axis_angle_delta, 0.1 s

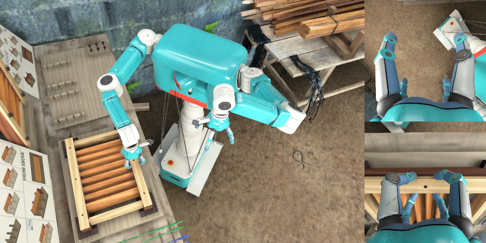R 549 -64 91, -2 1 -100, 100 3 -1, 49, tips 0 -32 122, 32 0 122, 0 31 122, -31 0 122. L 415 236 343, 0 0 -100, 0 -100 0, 126, tips 0 73 123, 73 0 123, 0 -73 123, -73 0 123. Base. Camera 1036 343 1253, -55 -21 -81, -44 90 6

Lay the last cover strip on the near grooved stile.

right position: 0.0 -0.1 -0.4; rotation: 0.71 -0.70 0.10 0.3; gripper: 3.4; thumb: 0.0 1.0 -0.3; index: -1.6 0.0 -0.5; middle: 0.0 -1.5 -0.4; ring: 1.5 0.0 -0.5
left position: 0.0 0.0 0.0
base: 0.0 0.0 0.0
